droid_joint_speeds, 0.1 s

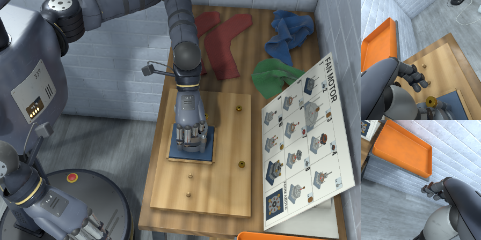R joints 99 75 -65 136 -96 94 -121, 404 -270 278, 0 0 -100, 100 0 0, 96, tips 15 -12 123, 21 106 124, 4 106 125, -13 107 122, -28 104 102. L joints 86 58 -89 119 90 -53 -4, 459 132 117, 0 1 -100, -42 91 1, 34, tips 16 -18 125, 24 -67 125, 6 -67 125, -10 -40 66, -21 -39 60. Torso joints 626. Camera 721 -523 1049, -24 58 -78, 92 38 0

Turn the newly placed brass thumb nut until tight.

[0.01, -0.02, 0.01, 0.01, 0.01, 0.02, 0.02, 0.00, 0.000, 0.000, 0.000, 0.000, 0.000, 0.000, 0.000, 0.000, 0.000, 0.000, 0.000, 0.000, 0.000, 0.000, 0.000, 0.00, -0.10, 0.00, -0.02, -0.06, 0.01, 0.09, 0.73, -0.003, -0.018, 0.001, 0.000, 0.000, 0.000, 0.000, 0.000, 0.000, 0.000, 0.000, 0.000, 0.000, 0.000, 0.000, 0.000]
